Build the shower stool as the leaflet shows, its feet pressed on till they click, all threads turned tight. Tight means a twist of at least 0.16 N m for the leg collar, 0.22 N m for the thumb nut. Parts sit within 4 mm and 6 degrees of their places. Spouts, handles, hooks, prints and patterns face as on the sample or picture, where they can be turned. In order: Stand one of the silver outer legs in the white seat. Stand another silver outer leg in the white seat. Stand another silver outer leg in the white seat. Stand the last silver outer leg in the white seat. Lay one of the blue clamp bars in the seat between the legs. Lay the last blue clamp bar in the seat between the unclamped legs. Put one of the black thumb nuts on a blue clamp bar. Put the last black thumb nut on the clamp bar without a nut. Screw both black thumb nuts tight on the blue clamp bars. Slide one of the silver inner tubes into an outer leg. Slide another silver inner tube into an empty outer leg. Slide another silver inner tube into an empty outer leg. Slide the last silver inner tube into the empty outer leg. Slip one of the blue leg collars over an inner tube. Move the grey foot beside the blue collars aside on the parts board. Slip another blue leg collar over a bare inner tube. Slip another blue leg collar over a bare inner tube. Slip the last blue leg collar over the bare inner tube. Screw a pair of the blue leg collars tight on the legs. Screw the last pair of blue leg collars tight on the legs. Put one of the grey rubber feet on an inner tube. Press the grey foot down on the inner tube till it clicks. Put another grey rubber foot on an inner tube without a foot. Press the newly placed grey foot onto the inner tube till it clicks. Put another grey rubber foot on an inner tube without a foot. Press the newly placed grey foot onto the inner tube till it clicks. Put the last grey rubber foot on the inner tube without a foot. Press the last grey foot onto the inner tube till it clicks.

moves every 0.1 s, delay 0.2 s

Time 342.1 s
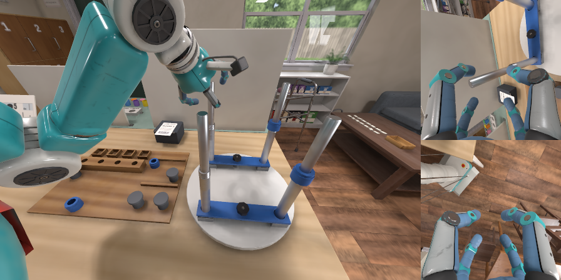C536 R616497223500600500585500447046t500470623i529500623m500530623r470500623e625449151 L498528335527565571550553432065t500540623i539500623m500461623r461500623e429539294 E532536

L467543502500482501500e474509469
L467544503500482500500e477507470
L467544504500482500500e480505472
L467543505500483500500e485504474
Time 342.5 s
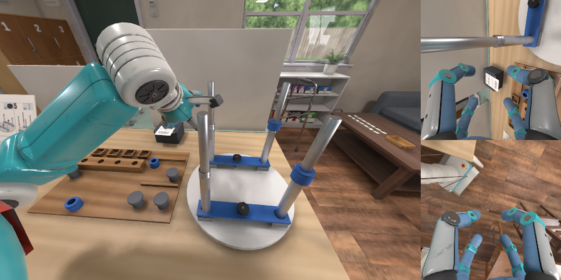C536 R616497223500600500585500447046t500470623i529500623m500530623r470500623e625449151 L483545336507565576567553448065t500540623i539500623m500461623r461500623e418543283 E532536

L467543506500483500500e489503477
L467543507499482500500e493503480
L467543508499482500500e497502484
L467543508500483500500e499503487
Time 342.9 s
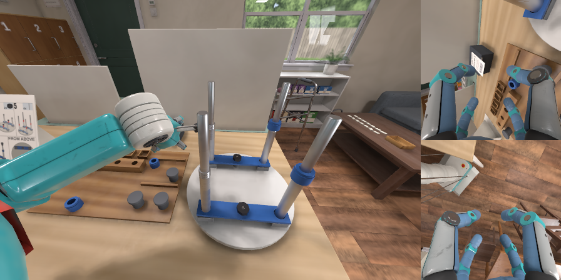C536 R616497223500600500585500447046t500470623i529500623m500530623r470500623e625449151 L467567339484565574579553470065t500540623i539500623m500461623r461500623e411545270 E532536

L468542509500483500500e502503491
L470539509500484500500e505503495
L477530508500488500500e506502498
L484521505499491500500e505501500
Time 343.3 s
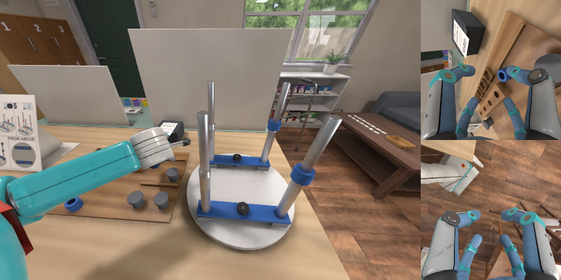C536 R616497223500600500585500447046t500470623i529500623m500530623r470500623e625449151 L454583343468565568584553489065t500540623i539500623m500461623r461500623e411546266 E532536

L491510502
L497503501
L499499500500500500500
hold
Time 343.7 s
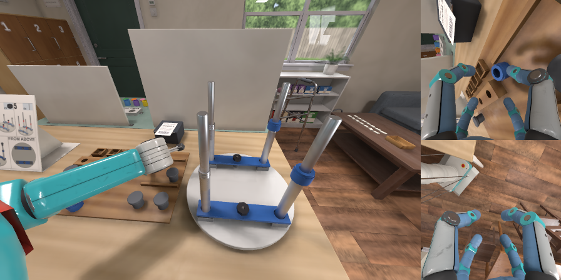C536 R616497223500600500585500447046t500470623i529500623m500530623r470500623e625449151 L448591344460566564585553498065t500540623i539500623m500461623r461500623e413547266 E532536

hold
hold
hold
L501499500
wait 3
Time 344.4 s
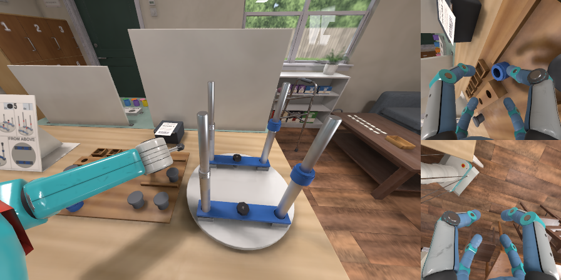C536 R616497223500600500585500447046t500470623i529500623m500530623r470500623e625449151 L448591345460566564585553498065t500540623i539500623m500461623r461500623e413547266 E532536

L496504506
L493510512
L490514516
L490515517
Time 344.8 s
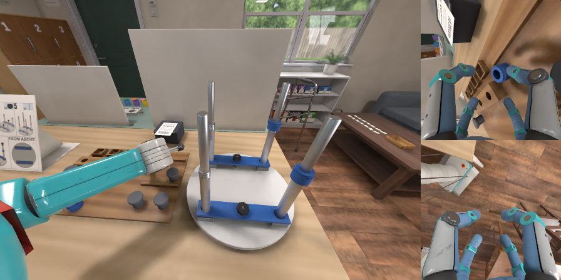C536 R616497223500600500585500447046t500470623i529500623m500530623r470500623e625449151 L447593346460566564585553498065t500540623i539500623m500461623r461500623e413547266 E532536

L491514515
L493511511
L496506506
L498501502
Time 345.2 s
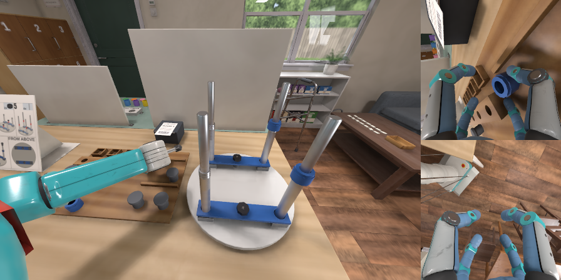C536 R616497223500600500585500447046t500470623i529500623m500530623r470500623e625449151 L443600354460565564584554498065t500540623i539500623m500461623r461500623e414546271 E532536

hold
hold
Lt500496500i496500500m500504500r504500500
Lt500488500i488500500m500511500r512500500
Lt500495500i497500500m500503500r503500500
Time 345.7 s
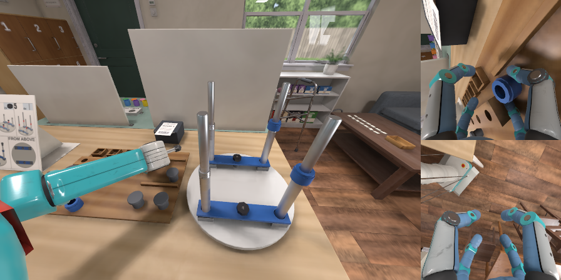C536 R616497223500600500585500447046t500470623i529500623m500530623r470500623e625449151 L443600354460566564585553498065t500540623i539500623m500461623r461500623e414546271 E532536

Lt500496499i493500498m500507498r507500499
Lt500494498i490500497m500510497r512500497
Lt500491497i486500496m500514496r516500496
L500497499i490500497r514500496
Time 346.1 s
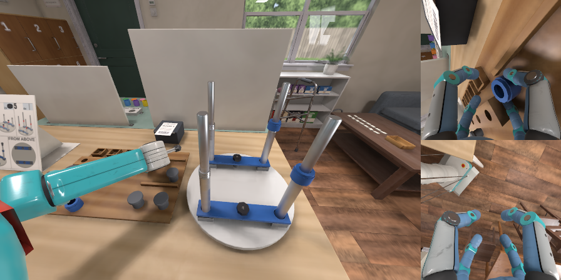C536 R616497223500600500585500447046t500470623i529500623m500530623r470500623e625449151 L443600354460566564585553498051t500534623i531500622m500469622r466500623e414546271 E532536

L500489499t500488497i492500498m500509498r515500496
L501480500m500505499
L505471500500503500500e490497503
L510465500500508500500e487495504
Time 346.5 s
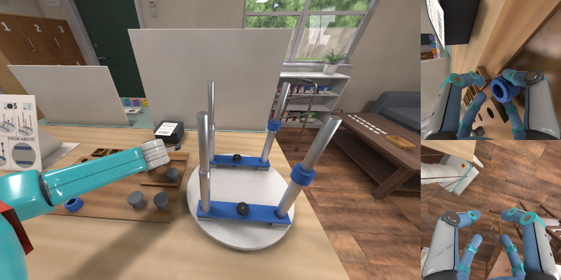C536 R616497223500600500585500447046t500470623i529500623m500530623r470500623e625449151 L443598354460566564585553498037t500533623i519500619m500482619r468500623e413546271 E532536

L517460500500513500500e487494505
L523457499501516500500e488493507
L526455499501518500500e489492511
L526454499500518501500e490492514
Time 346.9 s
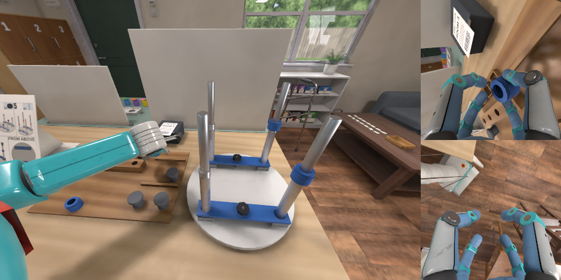C536 R616497223500600500585500447046t500470623i529500623m500530623r470500623e625449151 L449583354470566569584553486035t500532623i517500619m500484619r468500623e409544272 E532536

L526454500500518500500e493491517
L526455500500518500500e494490519
L526455500500518500500e496489522
L527455499500518500500e499489524
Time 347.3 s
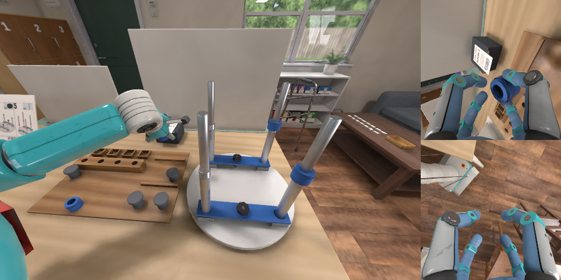C536 R616497223500600500585500447046t500470623i529500623m500530623r470500623e625449151 L460564354489566575577553464035t500532623i517500619m500484619r468500623e404541278 E532536

L527454500500518500500e501488526
L526454500500518500500e503486527
L526455500500518500500e505485528
L526455500500518500500e507484530
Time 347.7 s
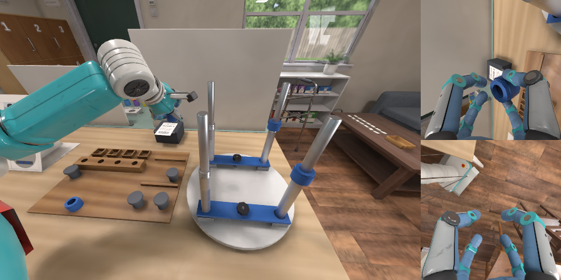C536 R616497223500600500585500447046t500470623i529500623m500530623r470500623e625449151 L472545354510566575564553445035t500532623i517500619m500484619r468500623e404536288 E532536

L526454500500519500500
L525456499500518500500
L522463499500516499500
L518471500500513499500
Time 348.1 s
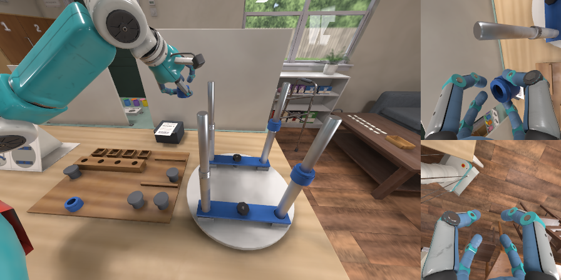C536 R616497223500600500585500447046t500470623i529500623m500530623r470500623e625449151 L484526354530566569546554429035t500532623i517500619m500484619r468500623e407528301 E532536

L514478500500510500500
L511483500500508500500
L506490500
L502496499r516500495
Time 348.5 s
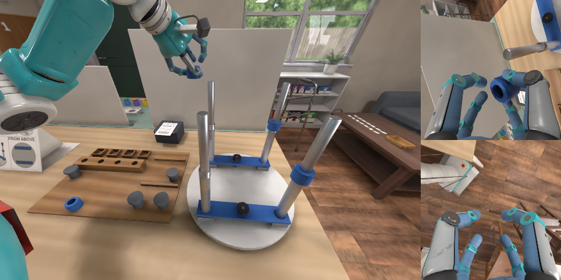C536 R616497223500600500585500447046t500470623i529500623m500530623r470500623e625449151 L492515354542566562532553422035t500532623i517500619m500484619r468500623e412522309 E532536

hold
hold
L507500498501500500500
L515501496501500499500
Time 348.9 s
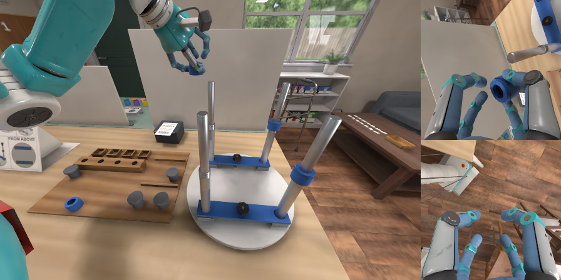C536 R616497223500600500585500447046t500470623i529500623m500530623r470500623e625449151 L493513354544566561531553421035t500532623i517500619m500484619r468500623e413521311 E532536

L521502495
L521503494
L515505496
L507508497
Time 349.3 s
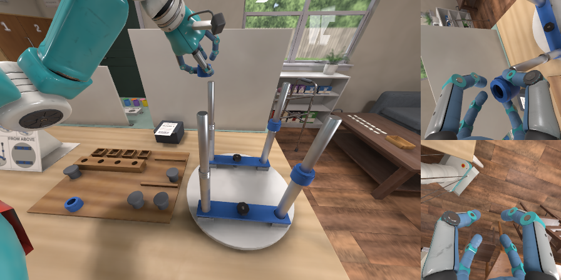C536 R616497223500600500585500447046t500470623i529500623m500530623r470500623e625449151 L501514352544565562531554422035t500532623i517500619m500484619r468500623e420523312 E532536

hold
L500501499
L500499500
hold
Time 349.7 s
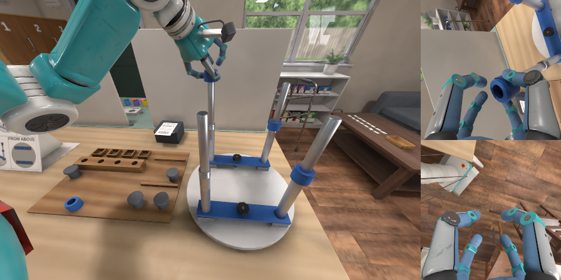C536 R616497223500600500585500447046t500470623i529500623m500530623r470500623e625449151 L503517351544565562531554422035t500532623i517500619m500484619r468500623e421524311 E532536

L499499500
L499501500
L499503499
L500504499
L500505499
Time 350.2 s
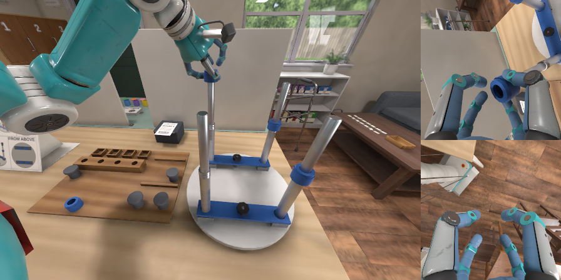C536 R616497223500600500585500447046t500470623i529500623m500530623r470500623e625449151 L503517352544565562531554422035t500532623i517500619m500484619r468500623e421524311 E532536

L500505499
L499504499e495500499
hold
hold
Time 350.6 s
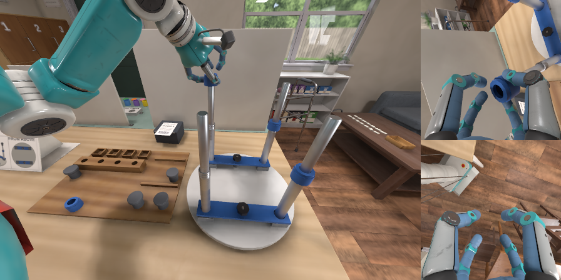C536 R616497223500600500585500447046t500470623i529500623m500530623r470500623e625449151 L503520351544565562531554422035t500532623i517500619m500484619r468500623e420525310 E532536

hold
L500509500
L500521500
L499534500501500500500
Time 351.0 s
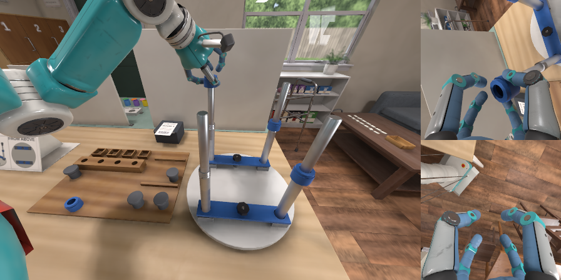C536 R616497223500600500585500447046t500470623i529500623m500530623r470500623e625449151 L503520351544565562531554422035t500532623i517500619m500484619r468500623e419525310 E532536

L499543500
L499543499
L500538499
L500530500e494507488
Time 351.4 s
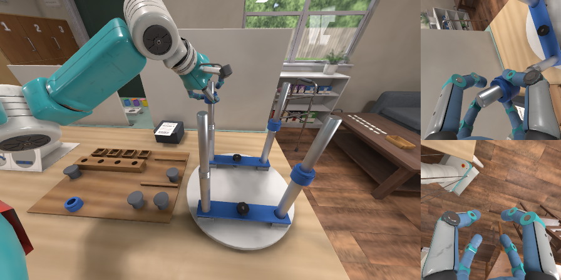C536 R616497223500600500585500447046t500470623i529500623m500530623r470500623e625449151 L503534352544564562531554422035t500532623i517500619m500484619r468500623e415530303 E532536

L500523499
L499511500
L499503499
hold
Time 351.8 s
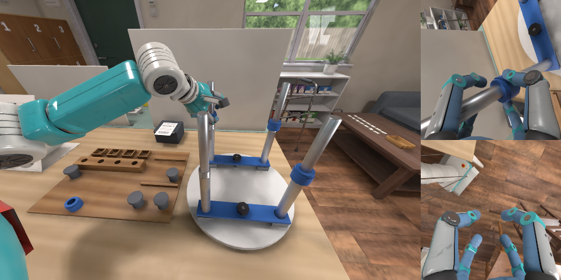C536 R616497223500600500585500447046t500470623i529500623m500530623r470500623e625449151 L503549351544564562532554422035t500532623i517500619m500484619r468500623e413534296 E532536

hold
hold
L500500500
L500502500
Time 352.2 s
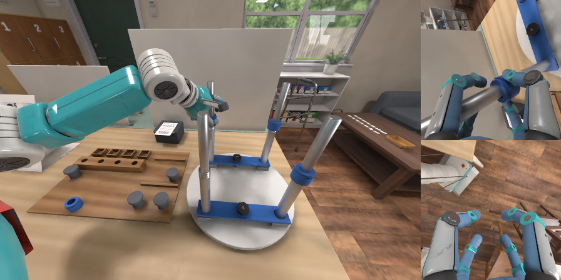C536 R616497223500600500585500447046t500470623i529500623m500530623r470500623e625449151 L503549351544564562532554422035t500532623i517500619m500484619r468500623e413534296 E532536

L500504499
L499505499
L499505500
L500505500
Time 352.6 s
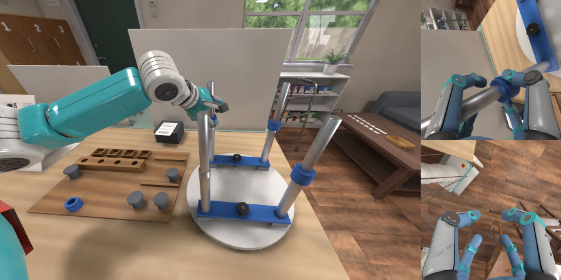C536 R616497223500600500585500447046t500470623i529500623m500530623r470500623e625449151 L503550351545564562532554422035t500532623i517500619m500484619r468500623e413535296 E532536

L500505500
L499505500
L499499500
L499498500
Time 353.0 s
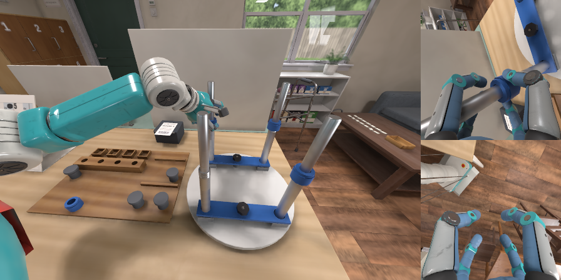C536 R616497223500600500585500447046t500470623i529500623m500530623r470500623e625449151 L503553352545564563532554422035t500532623i517500619m500484619r468500623e413535295 E532536

hold
hold
hold
hold
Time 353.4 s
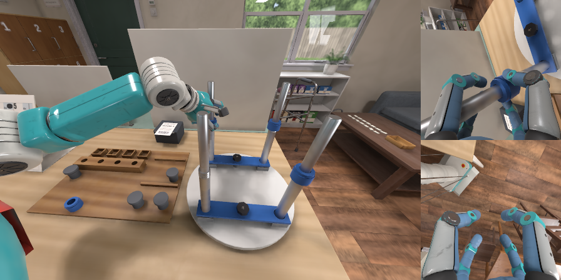C536 R616497223500600500585500447046t500470623i529500623m500530623r470500623e625449151 L503552351545564562532554422035t500532623i517500619m500484619r468500623e413535295 E532536

L499499500500501501500t500494498r509501497
Lt500499500r502500500
L499499500501501501500t500501500i501500500m500499500r499500500
L498498499501501501500t500502500i503500500m500497500r498500500
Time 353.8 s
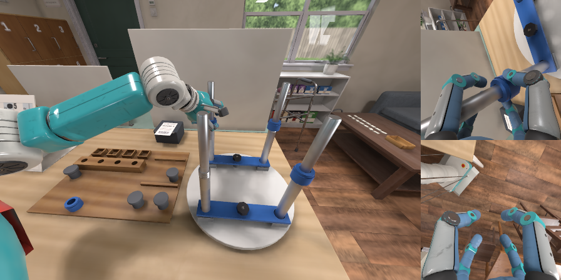C536 R616497223500600500585500447046t500470623i529500623m500530623r470500623e625449151 L503552351545565562531554422036t500533623i517500619m500484619r468500623e413535295 E532536

L494493494t500503500i504500501m500496501r497500500
L490487487499499499500t500506500i511500502m500490502r494500500
L484477479t500507500i516500503m500483503r493500500
L479470475t500503500i516500503m500483503r496500500
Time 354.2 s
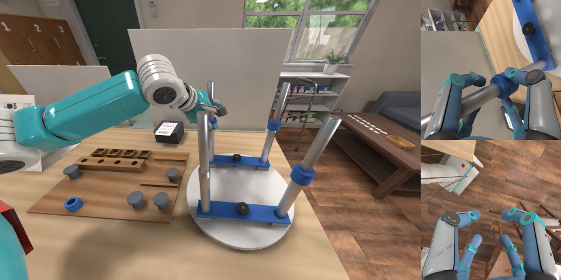C536 R616497223500600500585500447046t500470623i529500623m500530623r470500623e625449151 L501551350545565562530555422042t500537623i520500619m500481619r465500623e412535295 E532536

L469472482500503500500i512500502m500487502
L460480492500507500500t500498500e452476495
L455497497501509500500i504500501m500496501e442470485
L453513497501510500500
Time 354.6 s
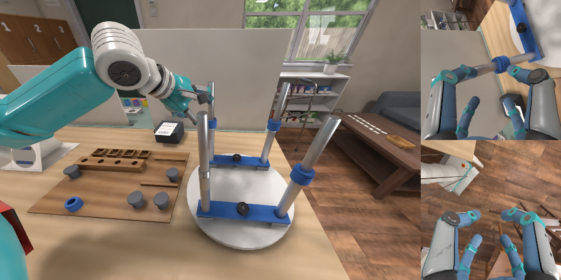C536 R616497223500600500585500447046t500470623i529500623m500530623r470500623e625449151 L490540342547565560529554421064t500541623i537500622m500464622r461500623e403533292 E532536

L452521495500510501500
L452522493500510501500
L453523491500510500500
L454523489500510500500
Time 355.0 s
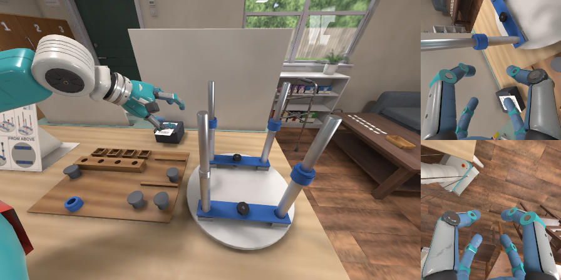C536 R616497223500600500585500447046t500470623i529500623m500530623r470500623e625449151 L471546340554565553517554417065t500540623i539500623m500461623r461500623e379518283 E532536

L455523486501510500500
L456523484501511500500
L457523483500511500500
L458523482500510500500
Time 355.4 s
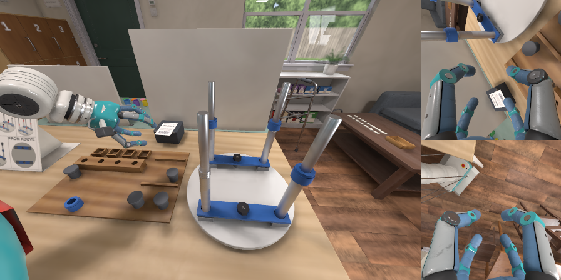C536 R616497223500600500585500447046t500470623i529500623m500530623r470500623e625449151 L451556334562565545504554416065t500540623i539500623m500461623r461500623e363498273 E532536

L458523481500510500500
L457522480500510500500
L457522479500511500500
L457522479500511500500
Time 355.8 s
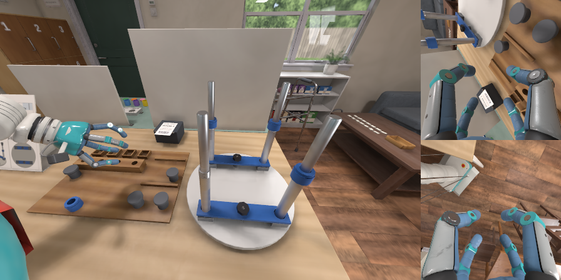C536 R616497223500600500585500447046t500470623i529500623m500530623r470500623e625449151 L432567326567565535491554416065t500540623i539500623m500461623r461500623e360476279 E532536

L457522479499510500500
L458523479499510500500
L458523480500510500500
L457523481500510501500
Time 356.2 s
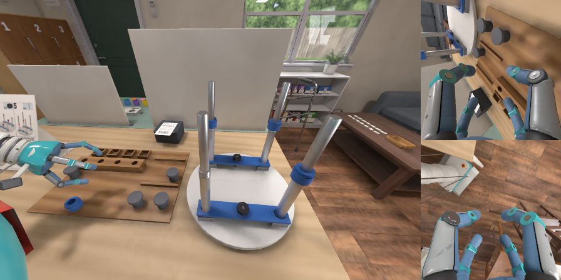C536 R616497223500600500585500447046t500470623i529500623m500530623r470500623e625449151 L413577317572565524479554418065t500540623i539500623m500461623r461500623e362473283 E532536

L458522482500509501500
L461520485500509500500
L470515489499507500500
L480510493499504501500
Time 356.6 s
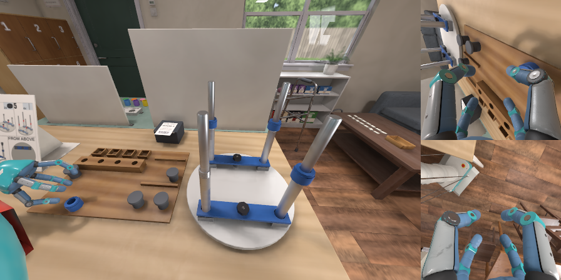C536 R616497223500600500585500447046t500470623i529500623m500530623r470500623e625449151 L393588308575565512466554423065t500540623i539500623m500461623r461500623e362484280 E532536

L490505497500502501500
L496501499
hold
hold
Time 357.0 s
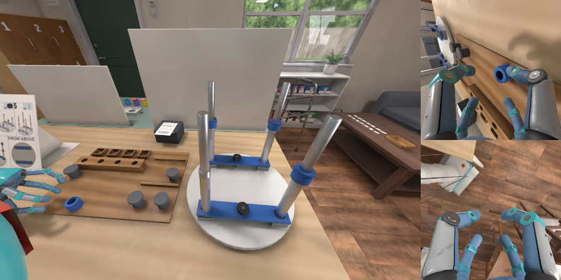C536 R616497223500600500585500447046t500470623i529500623m500530623r470500623e625449151 L388591306575566509462553424065t500540623i539500623m500461623r461500623e362488279 E532536

L505505501
L510512503
L515516504
L517517504
L516515503
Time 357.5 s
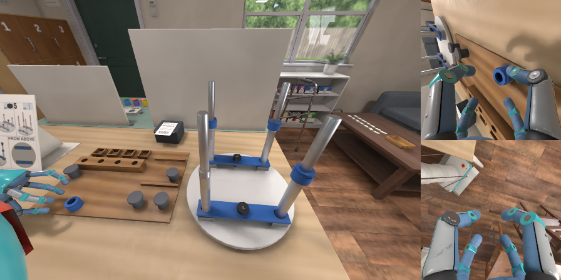C536 R616497223500600500585500447046t500470623i529500623m500530623r470500623e625449151 L390593307575566509462553424065t500540623i539500623m500461623r461500623e363490279 E532536

L513511501
L508505500
L503501500
hold
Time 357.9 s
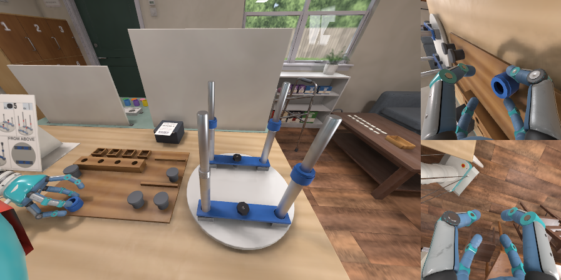C536 R616497223500600500585500447046t500470623i529500623m500530623r470500623e625449151 L397600308575566509462553424065t500540623i539500623m500461623r461500623e365497280 E532536

hold
Lt500495500i496500500m500504500r504500500
Lt500488500i488500500m500511500r512500500
Lt500496499i494500499m500506499r505500499
Lt500499500i498500500m500503500r500500501
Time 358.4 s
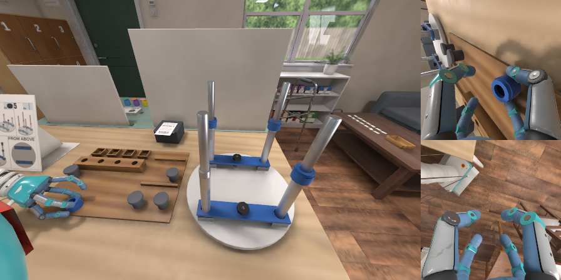C536 R616497223500600500585500447046t500470623i529500623m500530623r470500623e625449151 L397601308575566509462553424064t500539623i539500623m500461623r461500623e365497280 E532536

Lt500498500i499500500m500501500r501500500
L500499500t500492499i493500499m500507499r508500499
Lt500489497i486500496m500513496r515500496
Lt500488496i485500495m500515495r518500494
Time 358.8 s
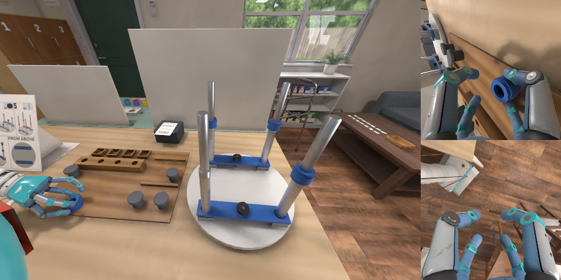C536 R616497223500600500585500447046t500470623i529500623m500530623r470500623e625449151 L397601308575566509462553424053t500534623i533500623m500468623r464500624e365497280 E532536

L500497500
L501489500m500505498r516500495
L503480500i499500500m500501500
L512470500500502500500
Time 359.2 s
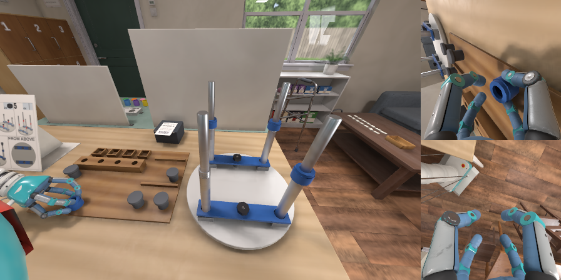C536 R616497223500600500585500447046t500470623i529500623m500530623r470500623e625449151 L397600308575566509462553424035t500531623i517500619m500483619r466500623e365495280 E532536

L523464499500504500500
L534463500500505500500
L540464500500505499500
L541465500500505499500
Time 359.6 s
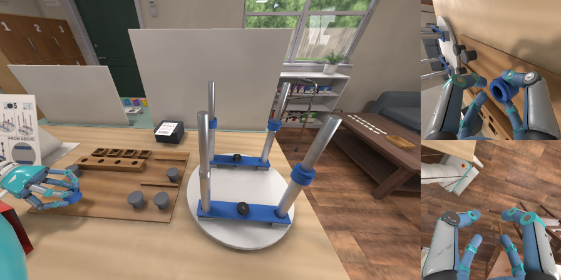C536 R616497223500600500585500447046t500470623i529500623m500530623r470500623e625449151 L402589308575566507460553425035t500531623i517500619m500483619r466500623e363484282 E532536

L541466499500506500500
L542465500500506500500
L542465500500506500500
L541465500500506499500
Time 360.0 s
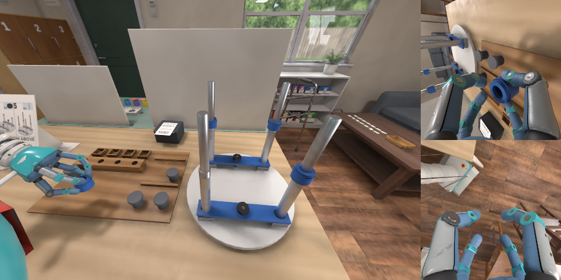C536 R616497223500600500585500447046t500470623i529500623m500530623r470500623e625449151 L420574308575566501454553429035t500531623i517500619m500483619r466500623e365471288 E532536

L541466499500506499500
L541466499500506500500
L541465499500506500500
L540465499500506500500r516499495
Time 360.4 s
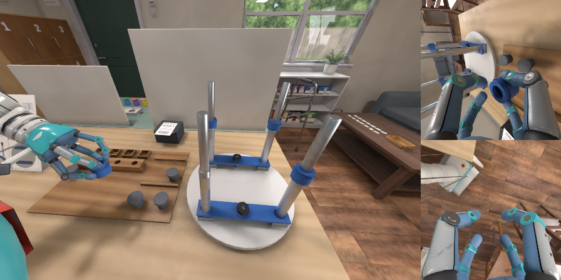C536 R616497223500600500585500447046t500470623i529500623m500530623r470500623e625449151 L438560308575566494449553433035t500531623i517500619m500483619r466500623e369460293 E532536

L540466500500505500500r516499495
L540466500500505500500r516499495
L540466500500505501500r516498495
L540467500500505501500r516498495
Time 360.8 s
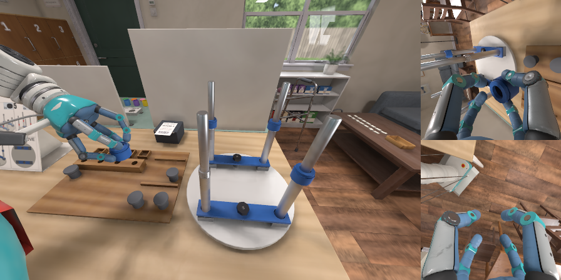C536 R616497223500600500585500447046t500470623i529500623m500530623r470500623e625449151 L455545308574566488443553438035t500531623i517500619m500483619r466500623e372455296 E532536

L539469500500505500500r516498495
L528477501500503500500r516498495
L517485501500502500500r516498495
L511489500r516498495
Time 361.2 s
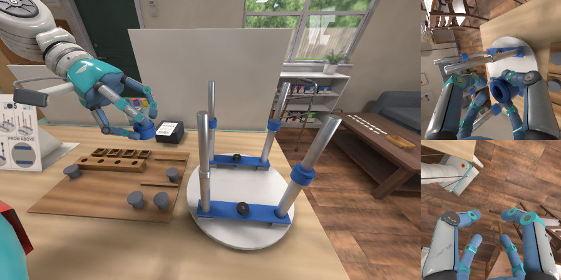C536 R616497223500600500585500447046t500470623i529500623m500530623r470500623e625449151 L473531308573566482438554443035t500531623i517500619m500483619r466500623e374458301 E532536

L511490500500501500500r516498495
L511490499r516498495e509496509
L511490500500502500500r516498495e512489511
L511489500r516498495e512486510
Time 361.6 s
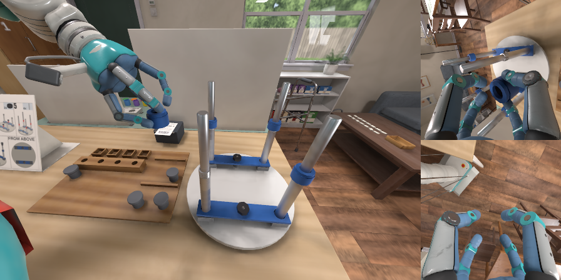C536 R616497223500600500585500447046t500470623i529500623m500530623r470500623e625449151 L479526308573566480437554444035t500531623i517500619m500483619r466500623e376460304 E532536

L512489499500502500500r516498495e513487511
L513488499r516498495e514486511
L513488500500502500500r516498495e515485511
L514488500500502500500r516497495e514486510
